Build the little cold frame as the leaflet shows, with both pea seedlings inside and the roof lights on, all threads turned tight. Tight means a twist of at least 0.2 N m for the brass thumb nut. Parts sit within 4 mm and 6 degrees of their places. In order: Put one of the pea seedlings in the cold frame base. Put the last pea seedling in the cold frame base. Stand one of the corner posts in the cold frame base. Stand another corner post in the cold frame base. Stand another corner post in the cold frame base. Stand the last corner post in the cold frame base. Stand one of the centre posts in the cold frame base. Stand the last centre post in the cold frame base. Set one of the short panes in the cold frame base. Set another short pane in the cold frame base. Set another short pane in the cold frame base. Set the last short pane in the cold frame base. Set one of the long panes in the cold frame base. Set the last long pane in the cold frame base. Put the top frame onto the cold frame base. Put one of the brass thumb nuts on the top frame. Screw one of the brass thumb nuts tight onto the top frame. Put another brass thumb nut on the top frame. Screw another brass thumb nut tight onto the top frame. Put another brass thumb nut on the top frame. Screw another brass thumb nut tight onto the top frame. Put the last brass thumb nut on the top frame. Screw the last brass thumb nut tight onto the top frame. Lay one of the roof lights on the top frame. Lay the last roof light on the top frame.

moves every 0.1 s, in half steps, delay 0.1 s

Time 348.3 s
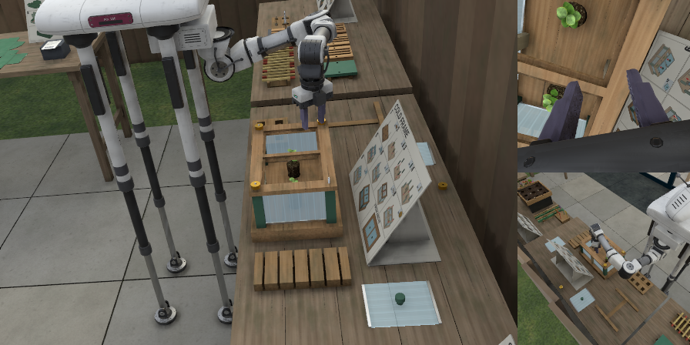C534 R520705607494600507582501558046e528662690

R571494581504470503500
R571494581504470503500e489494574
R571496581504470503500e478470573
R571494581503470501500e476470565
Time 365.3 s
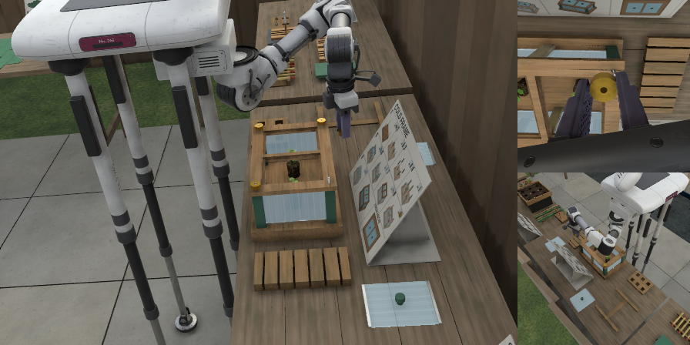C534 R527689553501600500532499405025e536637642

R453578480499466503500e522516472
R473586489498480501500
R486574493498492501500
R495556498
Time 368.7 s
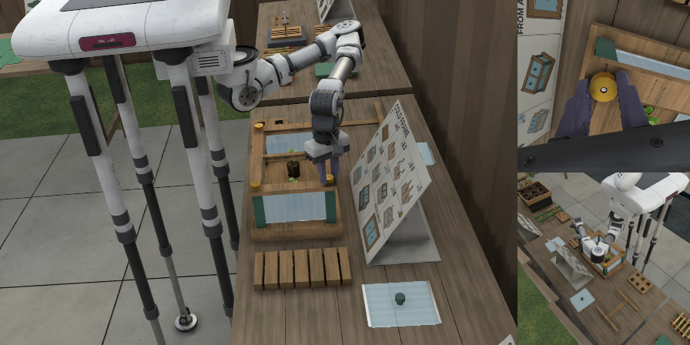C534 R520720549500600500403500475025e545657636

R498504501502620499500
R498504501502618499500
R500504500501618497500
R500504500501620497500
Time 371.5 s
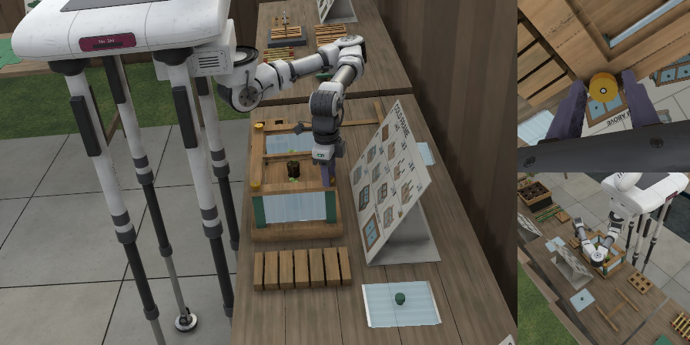C534 R520720549500600500517500599037e546665636

R500500500499382503500
R500500500499382503500
R500500500501382502500
R500500500500382500500
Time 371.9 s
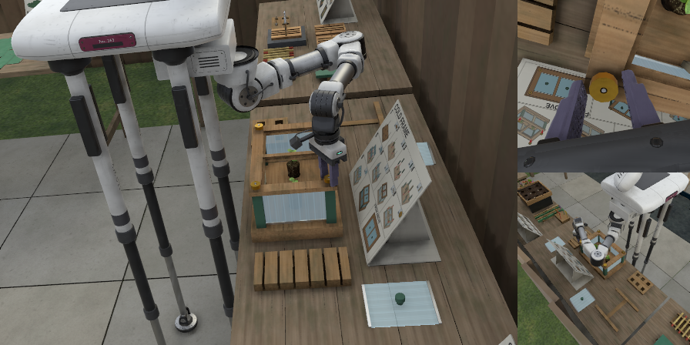C534 R520720549500600500436500576037e546662636

R500500500498384501500
R500500500498384501500e498490505
R500500500499382503500
R500500500499382503500
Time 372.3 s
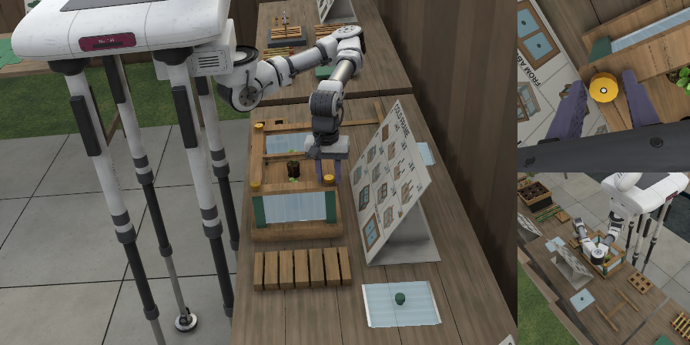C534 R520720549500600500400500500037e545658636

R500500500500382500500
R498500501500382500500
R497500499498382501500
R500500500498382501500
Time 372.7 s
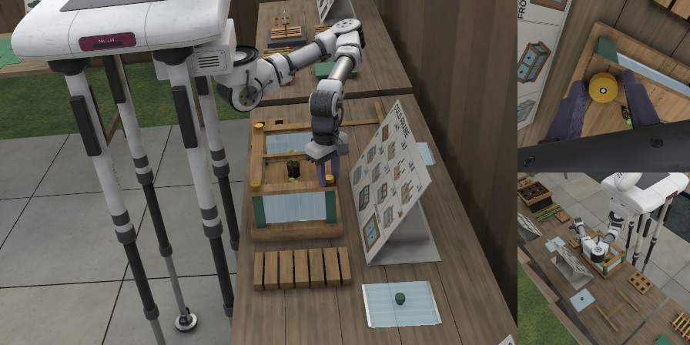C534 R519720549500600500435500424037e544653636

R500500500499382503500e496482500
R500500500499382503500
R500500500501382502500
R500500500501382502500
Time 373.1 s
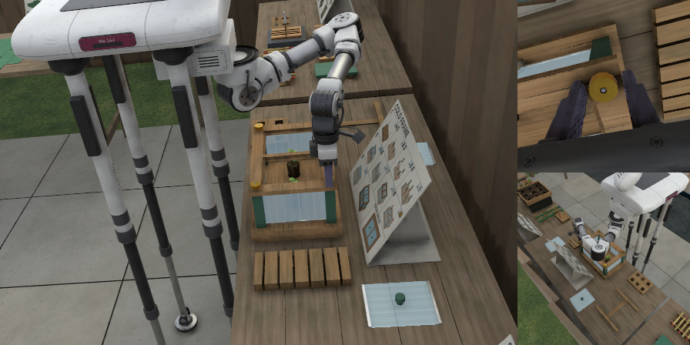C534 R519720549500600500517500401037e543648635

R500500500500384500500e495476498
R500500500500390500500
R500500500498430501500
R500500500500474500500
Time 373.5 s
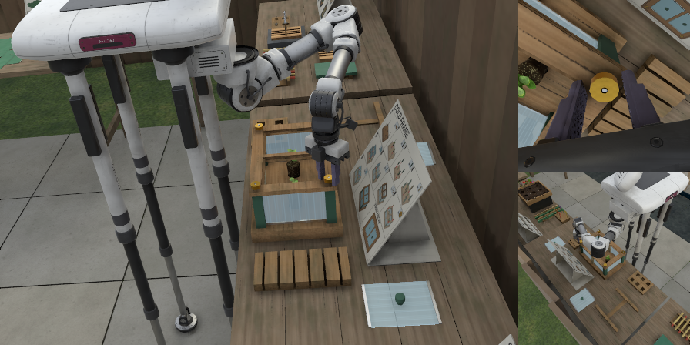C534 R520720549500600499578500438037e542643635

hold
hold
R500500500500506500463
R500500500500520500500
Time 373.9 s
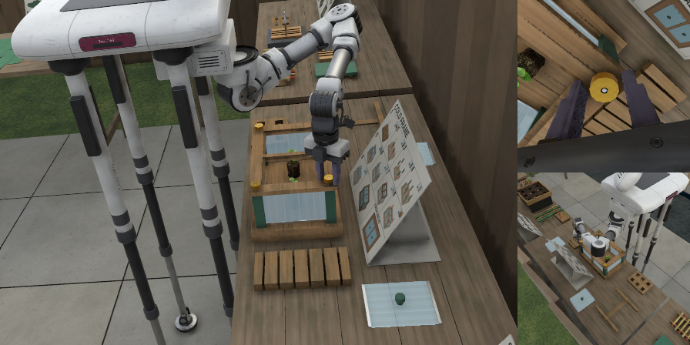C534 R519720549500600500579500438037e542643635

R500500500500558500500
R500500500500596500500
R500500500500614500500
R500500500499618498500e506530504
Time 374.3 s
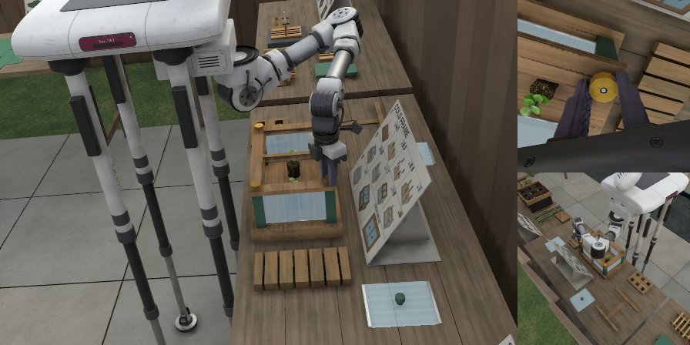C534 R519720549500600500529500404026e543647635

R500500500501620497500
R500500500501620497500
R500498500500618500500e505530502
R500498500500618500500
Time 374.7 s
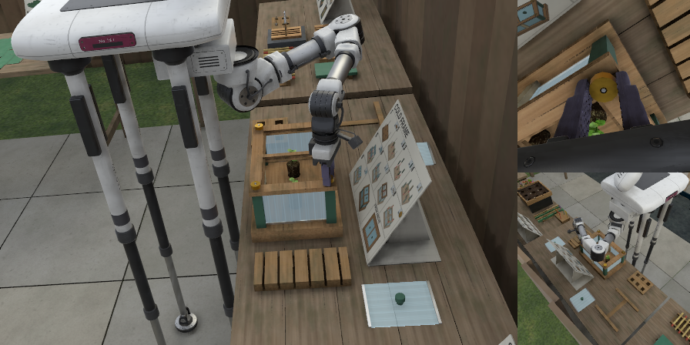C534 R519720549500600500445500416026e544653636

R500498500499618498500
R500498500501618497500
R500498500501620497500
R499498498501620497500e505528497
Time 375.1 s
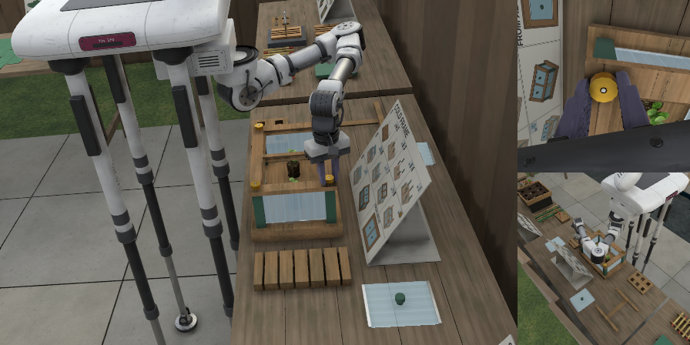C534 R520720549500600500400500500026e545657636

R499498498501618497500
R499498498500618500500
R499498498500620500500
R499498498499620498500
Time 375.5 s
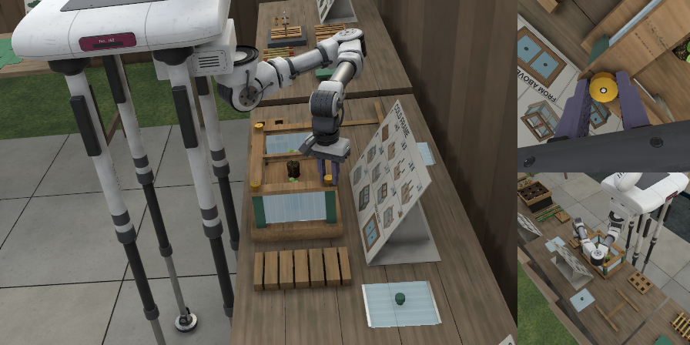C534 R520720549500600500428500569026e546662636

R499498498499618498500
R499498498501618497500
R500498500501620497500
R500498500500620500500e501520502
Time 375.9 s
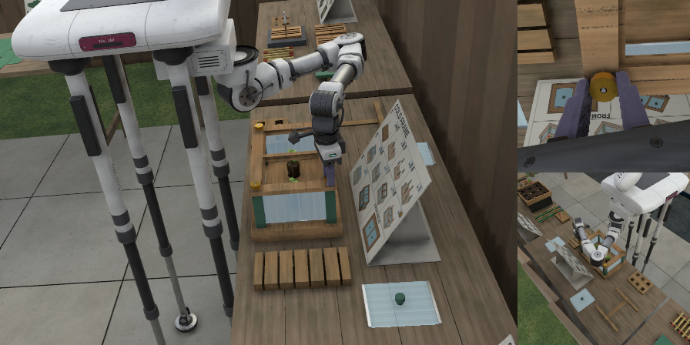C534 R520720549500600500507500600026e546665636

R500498500502618499500
R500498500501618497500
R500498500501620497500
R500498500501620497500e502516499
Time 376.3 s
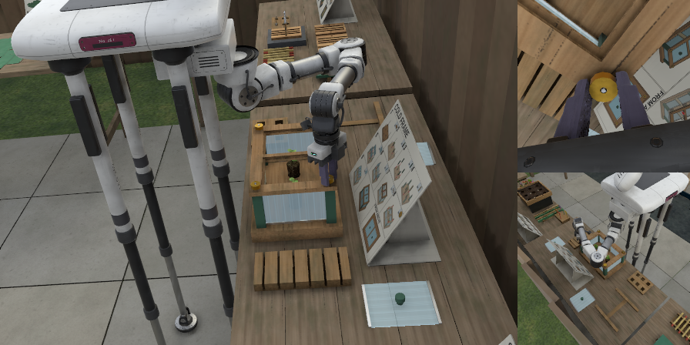C534 R520720549500600500581500558026e546668635

R500498500501618497500
R500498500501610497500
R500498500501570497500
R500498500500526500500
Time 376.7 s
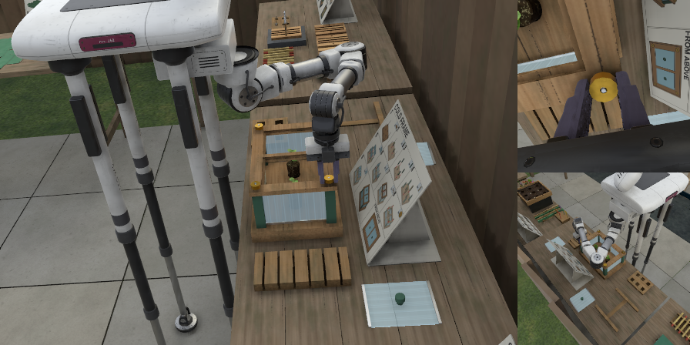C534 R519720549500600500599500489026e546671635

R501498502500504500500
hold
R500498500500500500511
R500498500500494500500
R500498500500482500500
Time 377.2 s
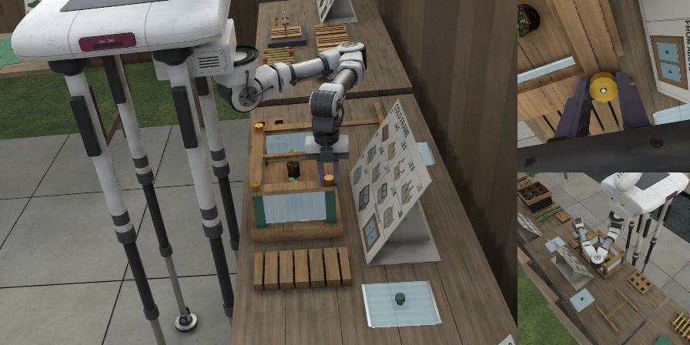C534 R519720549500600500599500487026e546671635

R500498500500444500500
R500500500500404500500e502494499
R500500500500384500500
R500500500499382503500
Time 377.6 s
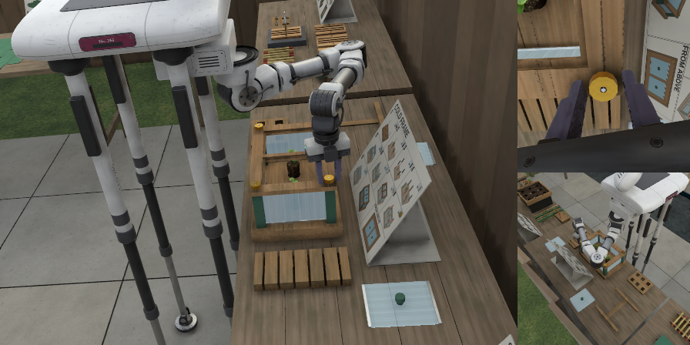C534 R520720549500600500593500537037e546669635

R500500500499382503500
R500500500498382501500
R500500500498380501500
R500500500499380503500e498490501
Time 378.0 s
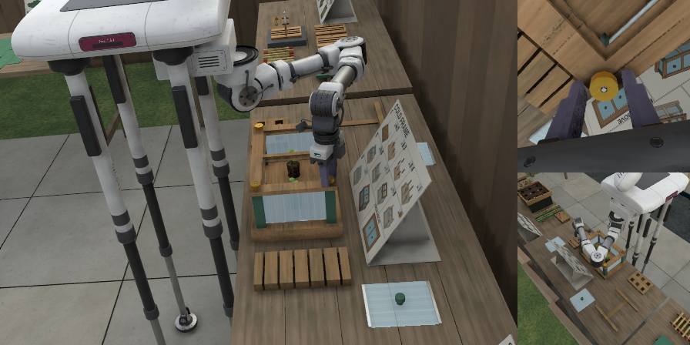C534 R520720549501600500532500595037e546665635

R500500500499382503500
R500500500499382503500
R498500501498382501500
R498500501500382500500
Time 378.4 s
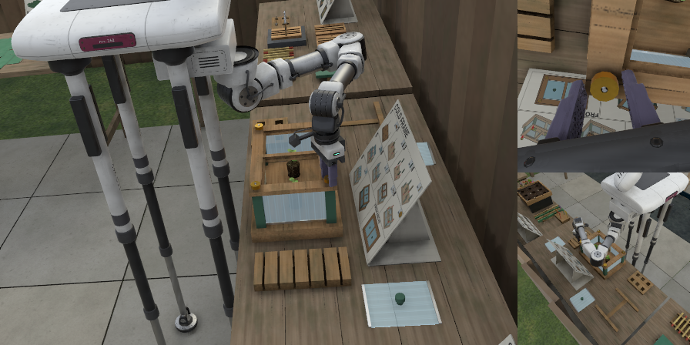C534 R520720549500600499447500585037e546662636

R501500502501382502500e499486503
R500500500499380503500
R500500500498380501500
R500500500498382501500
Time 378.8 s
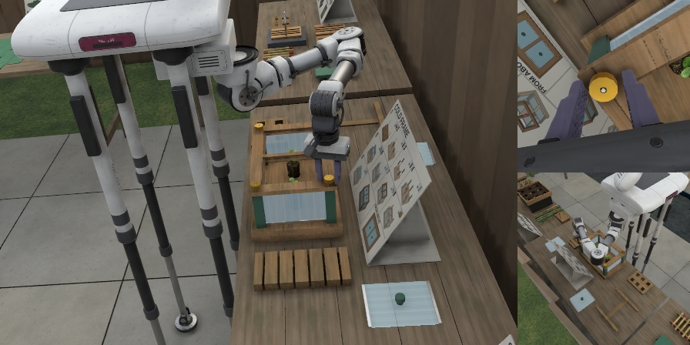C534 R519720549500600500401500513037e545658636

R500500500498382501500
R500500500501382502500e498482496
R500500500499382503500
R500500500498380501500
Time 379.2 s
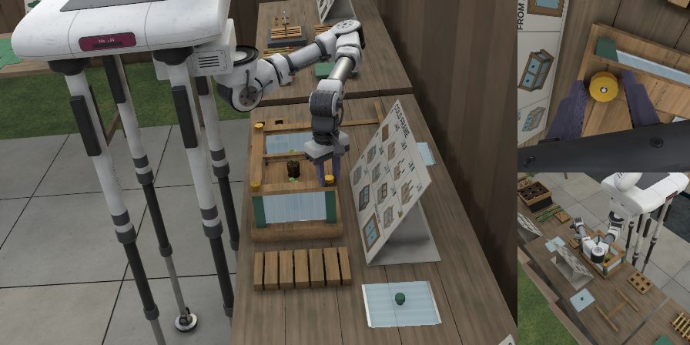C534 R519720549500600500426500433037e544654636

R500500500500380500500
R499500498501382502500
R500500500499382503500e495480498
R500500500498382501500
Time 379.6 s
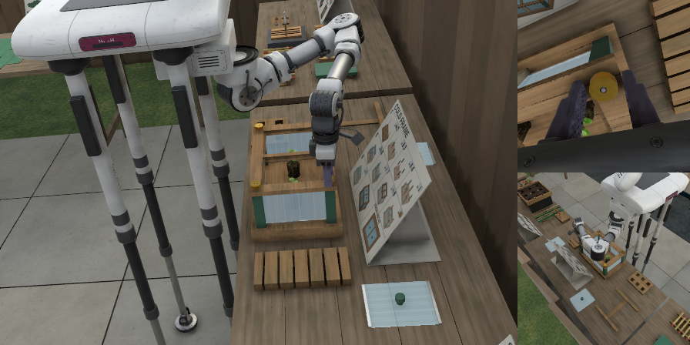C534 R519720549500600500505500400037e543648635

R500500500500382500500
R500500500501390502500
R500500500500430500500
R501500502500474500500
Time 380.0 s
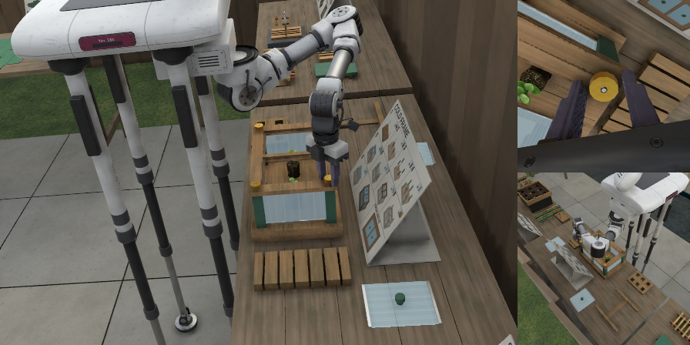C534 R520720549500600500576500435037e542643635

hold
R500500500
R499500498500500500463
R500500500500506500500
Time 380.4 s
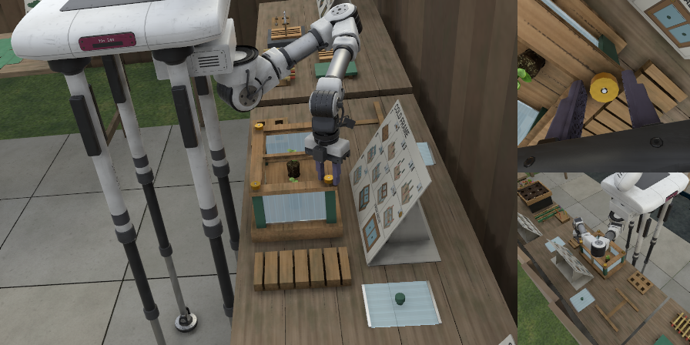C534 R520720549500600500579500439037e542642635

R500500500500518500500e503510505
R500500500500556500500
R500500500500596500500
R500500500499616498500
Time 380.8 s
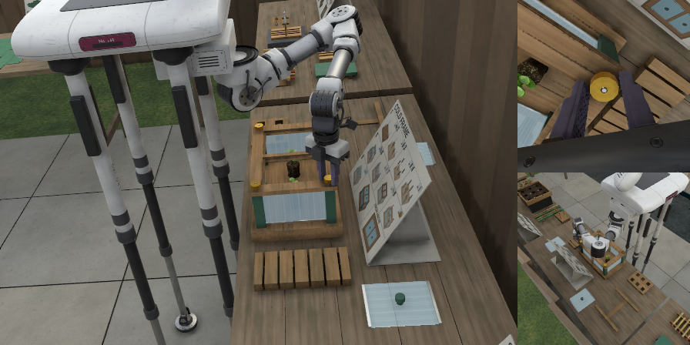C534 R520720549500600500558500419026e543646635

R500500500499618498500e506532504
R500500500501618497500
R500500500501618497500
R500500500502620499500
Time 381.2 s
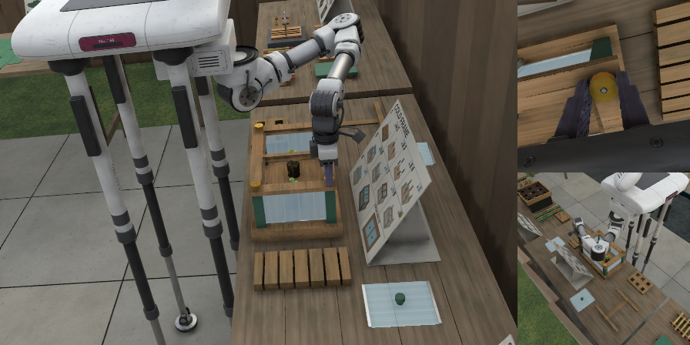C534 R520720549500600500465500406026e544651636

R500498500502620499500
R500498500500618500500e504528505
R500498500499618498500
R500498500499620498500
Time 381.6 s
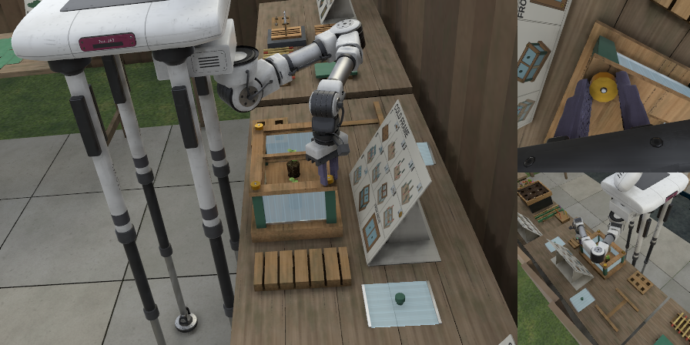C534 R520720549500600500410500457026e545657636

R500498500501620497500
R500498500501618497500
R500498500501618497500e504524498
R500498500501618497500
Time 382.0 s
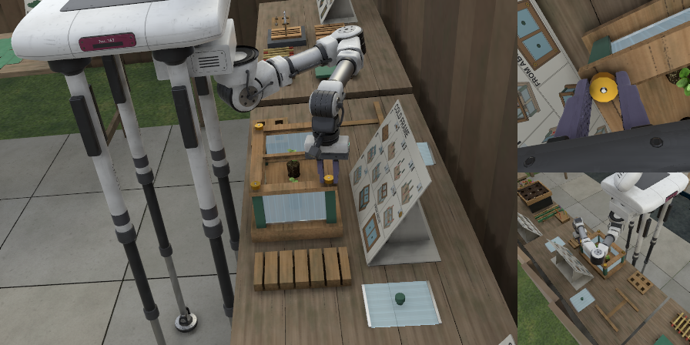C534 R520720549500600500409500542026e545661636

R500498500501620497500
R500498500501620497500
R500498500499618498500
R500498500500618500500
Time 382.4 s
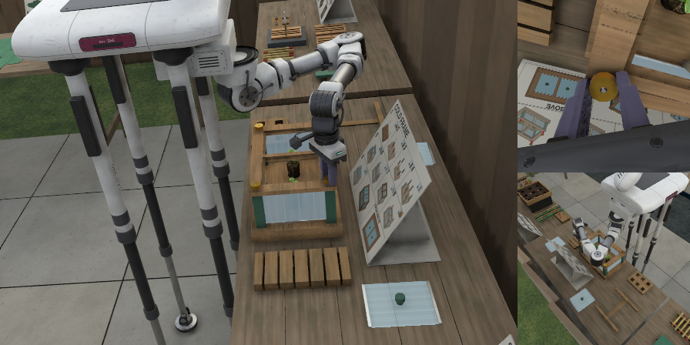C534 R520720549500600500475500597026e546665636

R500498500501620497500
R500498500501620497500e502516495
R500498500501618497500
R500498500502618499500
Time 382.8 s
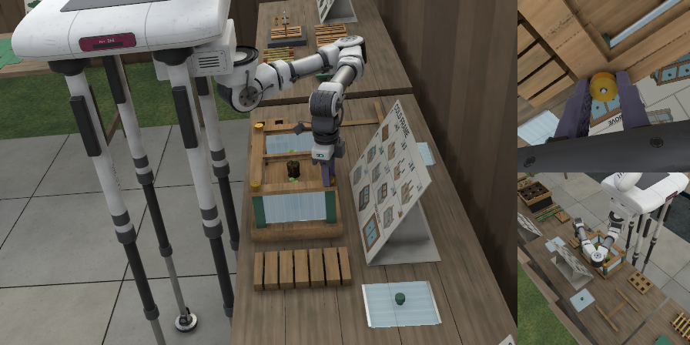C534 R520720549500600500559500581026e546668635

R500498500502618499500
R500498500501618497500
R500498500501612497500e502514499
R500498500501572497500
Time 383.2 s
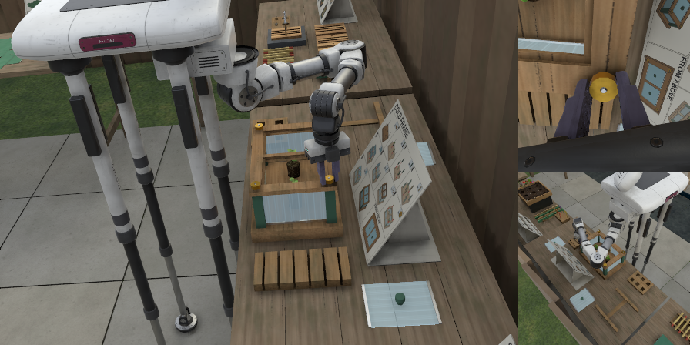C534 R519720549500600500600500498026e546671635

hold
R500498500500504500500
hold
hold
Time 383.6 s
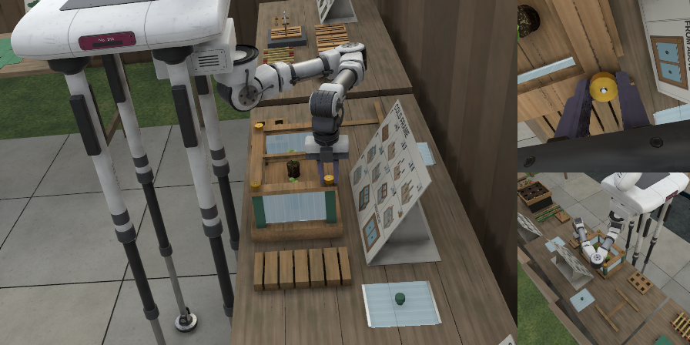C534 R519720549500600500599500486026e546671635

R500498500500494500511
R500498500500480500500
R500498500500442500500
R500498500498404501500
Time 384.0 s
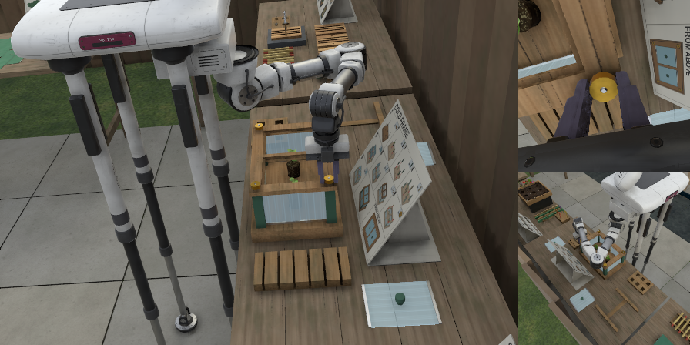C534 R519720549500600500600500507033e546670635

R500498500498386501500
R500500500499382503500e499492503
R500500500499382503500
R500500500499382503500
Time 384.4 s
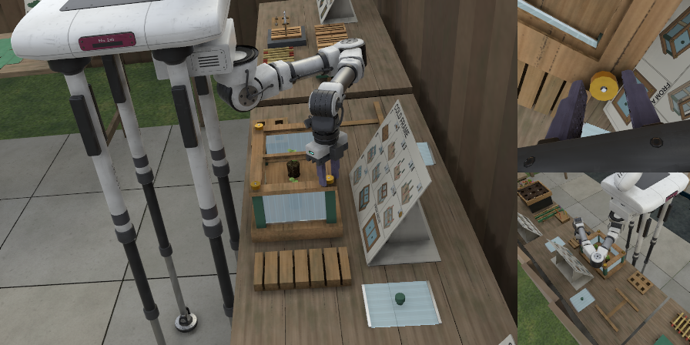C534 R519720549500600499561500580037e546668635

R500500500501382502500
R500500500501380502500e501488502
R500500500498380501500
R500500500498382501500
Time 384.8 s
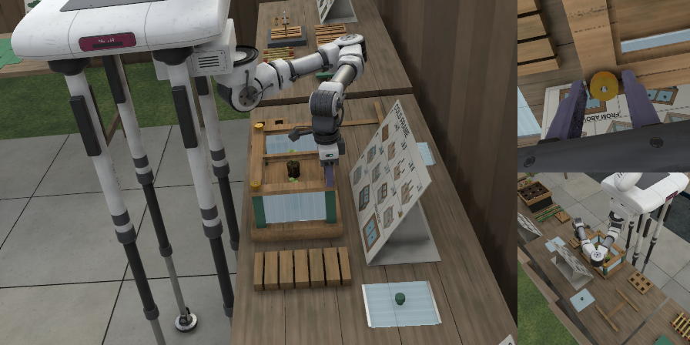C534 R520720549500600500467500594037e546665635

R500500500498382501500
R500500500499382503500
R498500501499382503500
R500500500499380503500e497486504
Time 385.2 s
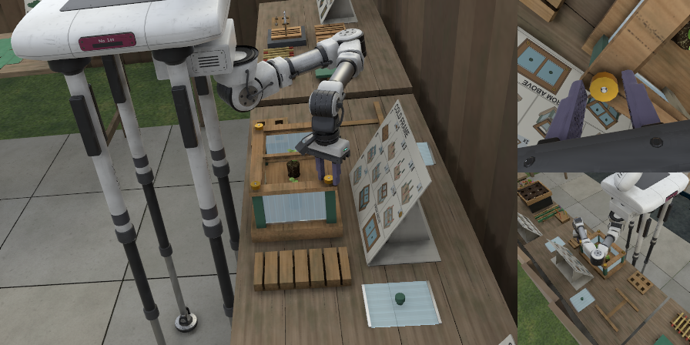C534 R519720549500600500411500545037e545660636

R500500500500380500500
R500500500500382500500
R500500500498382501500
R500500500499382503500e496484502
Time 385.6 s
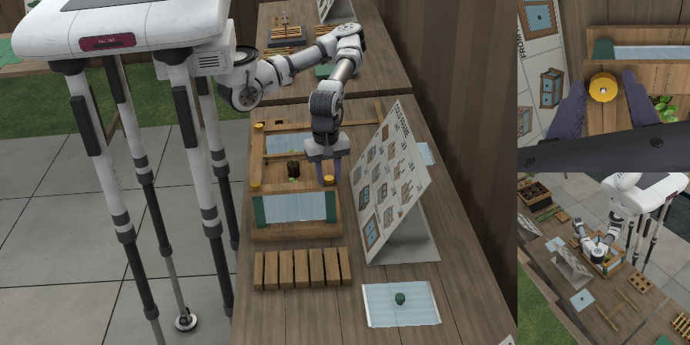C534 R520720549500600500408500460037e545656636

R500500500499382503500
R500500500498380501500
R501500502500380500500
R500500500501382502500e497480495
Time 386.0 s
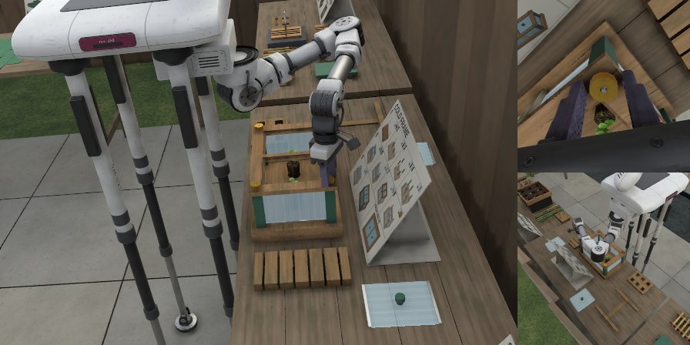C534 R520720549500600500483500401037e544651636

R500500500499382503500
R500500500498382501500
R498500501500382500500
R497500499501390502500
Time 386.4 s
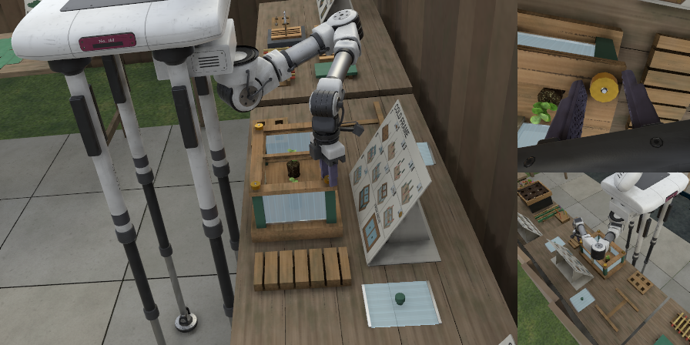C534 R520720549500600500556499417037e542645635

R500500500501430502500e497488499
R502500499500472500500
hold
R500500500
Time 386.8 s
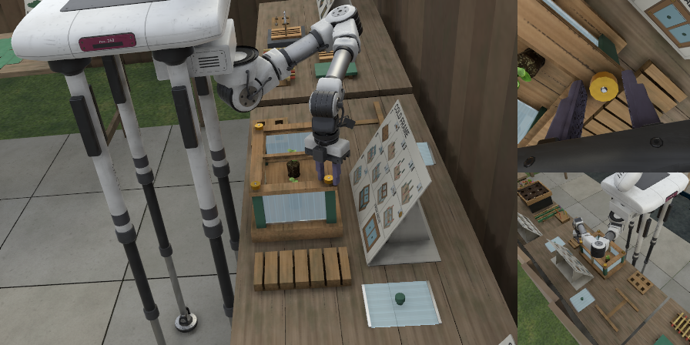C534 R520720549500600500580500439037e542644635

R500500500500502500463
R500500500500508500500
R500500500500520500500
R500500500500556500500
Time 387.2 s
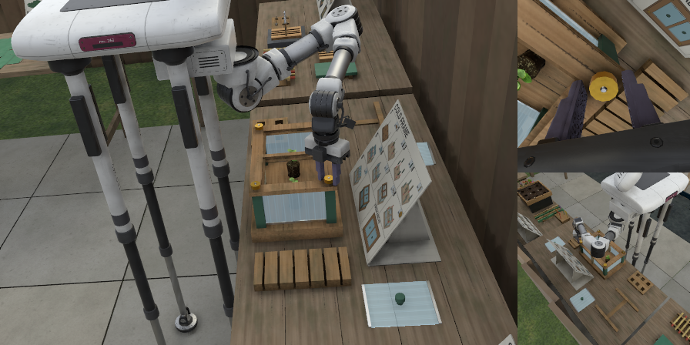C534 R520720549500600500572500430026e542644635

R500500500500594500500
R500500500499614498500
R500500500499620498500e506530504
R500500500499620498500
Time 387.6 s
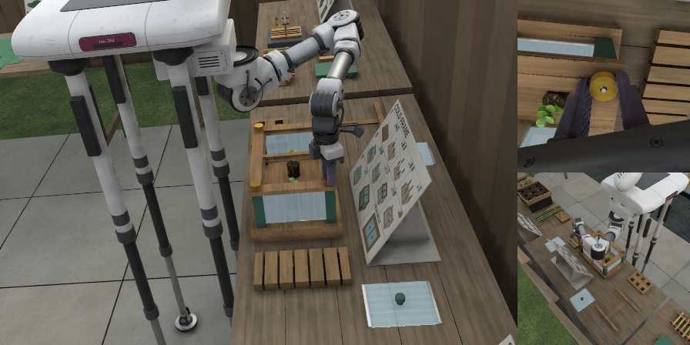C534 R519720549500600500508500400026e543649636

R500500500499618498500
R500498500501618497500
R500498500501620497500e505528497
R500498500500620500500
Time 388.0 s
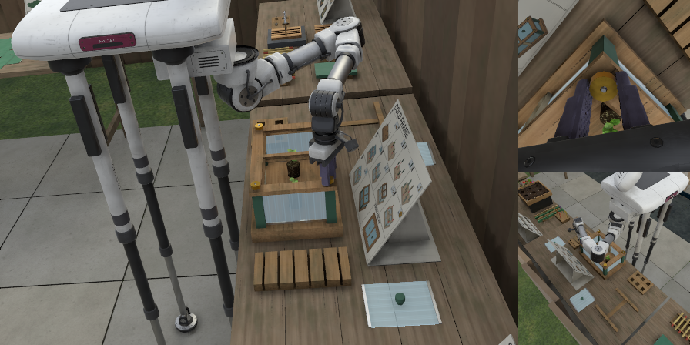C534 R520720549501600500428500431026e544655636

R500498500500618500500
R500498500502618499500
R500498500501618497500
R500498500499620498500
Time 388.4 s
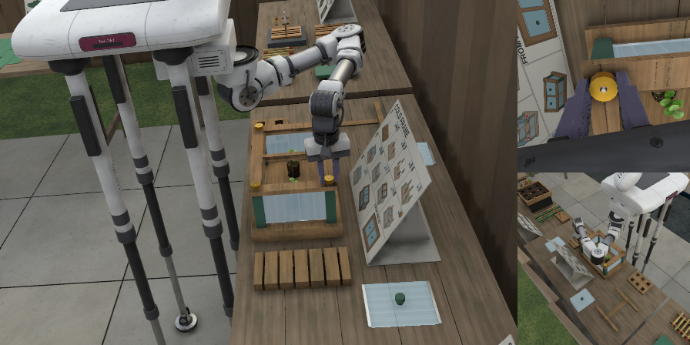C534 R520720549500600500401500511026e545659636

R500498500500620500500
R500498500502618499500e504522494
R500498500501618497500
R500498500499620498500
